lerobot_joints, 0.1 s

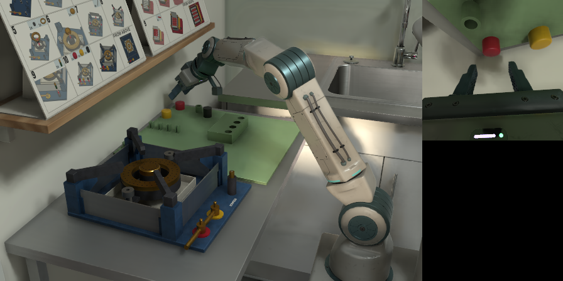R joints 3 30 -41 79 47 41 -40, 674 -326 62, 65 -23 -72, 33 94 0, 52. Torso joints 142. Base. Camera 57 1060 623, 31 -84 -43, -94 -34 -1
{"j1.pos": 3.3, "j2.pos": 29.7, "j3.pos": -41.5, "j4.pos": 79.2, "j5.pos": 46.9, "j6.pos": 40.8, "j7.pos": -40.2, "grip.pos": 48, "t1.pos": 142.4, "forward.pos": 0.0, "left.pos": 0.0, "turn_left.pos": 0.0}

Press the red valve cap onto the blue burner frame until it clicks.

{"j1.pos": 3.2, "j2.pos": 29.6, "j3.pos": -41.3, "j4.pos": 79.6, "j5.pos": 47.0, "j6.pos": 40.4, "j7.pos": -40.4, "grip.pos": 48, "t1.pos": 142.4, "forward.pos": 0.0, "left.pos": 0.0, "turn_left.pos": 0.0}
